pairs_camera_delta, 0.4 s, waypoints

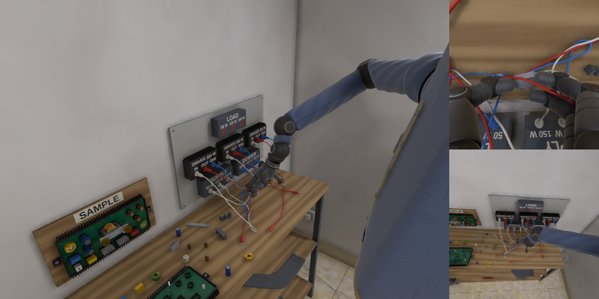R 147 191 1242, -30 72 63, -71 27 -65, 24, tips 0 -26 160, 15 26 162, -15 17 159. Base. Camera 750, -6 -91 -40

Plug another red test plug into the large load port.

position x=+8 y=+8 z=-14 rotation rx=-0.1 ry=-0.4 rz=-2.2 grip=-15 thumb thumb_x=+0 thumb_y=+7 thumb_z=-4 index index_x=+0 index_y=-11 index_z=-5 middle middle_x=+0 middle_y=-1 middle_z=+0 | base forward=+0 left=+0 turn_left=+0.0
